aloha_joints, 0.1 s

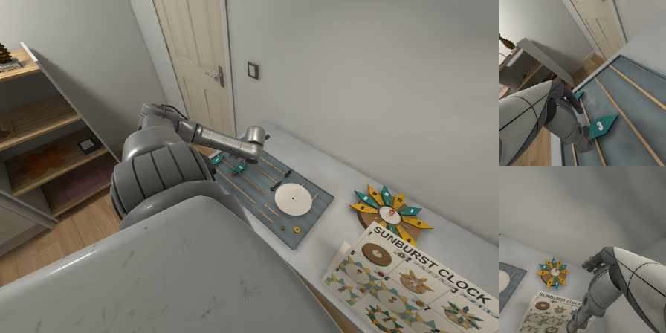R joints 117 48 -65 112 -90 98 -90, 451 2 1464, 0 0 -100, 100 0 0, 104, tips 9 -10 133, 25 112 135, 7 113 135, -11 113 131. L joints 0 73 -35 107 39 -92 138, 374 628 929, -7 -6 -100, 27 -96 4, 15, tips 16 -28 122, 18 -73 124, 7 -47 80, -11 -43 71. Torso joints 924. Base. Head 59 50. Camera 96 69 1619, 33 55 -76, 85 -52 0
[-0.003, 1.269, -0.619, 1.863, 0.682, -1.610, 2.408, 0.15, 0.016, -0.028, 0.122, 0.018, -0.073, 0.124, 0.007, -0.047, 0.080, -0.011, -0.043, 0.071, 2.042, 0.837, -1.139, 1.952, -1.563, 1.705, -1.576, 1.00, 0.009, -0.010, 0.133, 0.025, 0.112, 0.135, 0.007, 0.113, 0.135, -0.011, 0.113, 0.131, 0.924, 0.000, 0.000, 0.000, 1.022, 0.867]

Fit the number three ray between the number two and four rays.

[-0.003, 1.269, -0.620, 1.864, 0.682, -1.612, 2.408, 0.14, 0.016, -0.029, 0.122, 0.017, -0.072, 0.123, 0.007, -0.047, 0.080, -0.011, -0.043, 0.071, 2.042, 0.839, -1.138, 1.954, -1.563, 1.705, -1.574, 1.00, 0.009, -0.010, 0.133, 0.025, 0.112, 0.135, 0.007, 0.113, 0.135, -0.011, 0.113, 0.131, 0.924, 0.001, 0.000, 0.005, 1.022, 0.867]
